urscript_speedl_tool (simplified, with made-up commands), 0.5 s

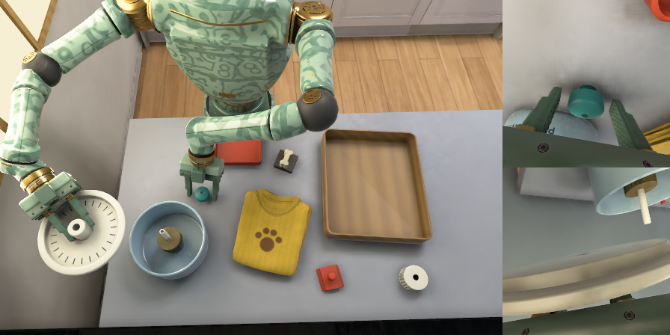R -388 742 195, 64 34 -69, 73 -1 68, 38. L -149 916 342, -9 88 -47, 98 -1 -19, 64. Base. Camera 937, -1 91 42, 100 1 0

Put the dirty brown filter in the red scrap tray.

right: speedl(in_tool([0.000, 0.000, 0.000, 0.00, 0.00, 0.00]), a=5)
right: rq_move(180)
left: speedl(in_tool([-0.048, -0.001, -0.088, 0.01, -0.01, -0.01]), a=5)
left: rq_move(66)
set_base([0.000, 0.000, 0.000])
